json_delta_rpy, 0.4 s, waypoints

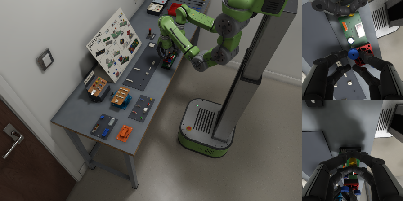R 389 -72 902, 2 35 -94, -100 3 -1, 0, tips 18 -7 146, 18 6 146, -18 5 143, -18 -8 143. L 428 47 931, 0 0 -100, -91 42 0, 22, tips 18 20 147, 18 -18 147, -18 -11 147, -18 7 147. Base. Camera 87 1127 1997, 22 -54 -81, -93 -37 -1

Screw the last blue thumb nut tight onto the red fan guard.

{"right": {"position": {"x": -1.4, "y": -1.3, "z": -7.0}, "rotation": {"roll": -0.7, "pitch": 0.5, "yaw": 0.0}, "thumb": {"thumb_x": 0.0, "thumb_y": 2.7, "thumb_z": -1.1}, "index": {"index_x": 0.0, "index_y": -2.8, "index_z": -1.0}, "middle": {"middle_x": 0.0, "middle_y": 2.0, "middle_z": 2.0}, "ring": {"ring_x": 0.0, "ring_y": -1.6, "ring_z": 1.6}}, "left": {"position": {"x": 8.8, "y": -7.0, "z": -0.5}, "rotation": {"roll": 0.0, "pitch": 0.1, "yaw": -37.0}, "grip": 0.03, "thumb": {"thumb_x": 0.0, "thumb_y": -17.8, "thumb_z": -6.9}, "index": {"index_x": 0.0, "index_y": 25.4, "index_z": -11.9}, "middle": {"middle_x": 0.0, "middle_y": 25.5, "middle_z": -13.4}, "ring": {"ring_x": 0.0, "ring_y": -25.6, "ring_z": -13.6}}, "base": {"forward": 0.1, "left": 0.0, "turn_left": 0.0}}
